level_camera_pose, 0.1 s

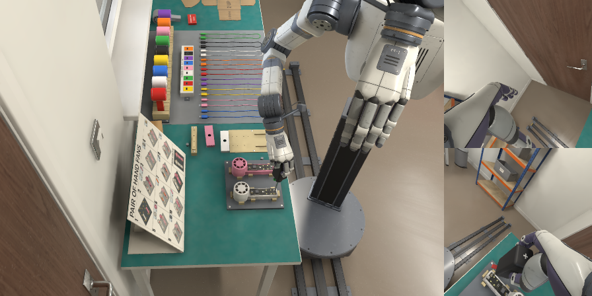R 230 1117 766, 5 100 1, 30 -1 -95, 36, tips 11 21 124, 24 70 125, 7 73 125, -10 42 57, -22 41 51. L 243 511 453, 0 100 0, 41 0 91, 96, tips 15 12 123, 21 -106 124, 4 -106 125, -13 -107 122, -28 -104 102. Base. Camera 1342, 2 80 60, 100 -2 0
R558779442505600501530499405036t500500500i500500500m500500500r500500500l500500500 L561628363500600500541500591096t500500500i500500500m500500500r500500500l500500500 B500500500

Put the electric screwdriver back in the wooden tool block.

R558779442505600500530499405021t505534488i498483495m499481493r499501499
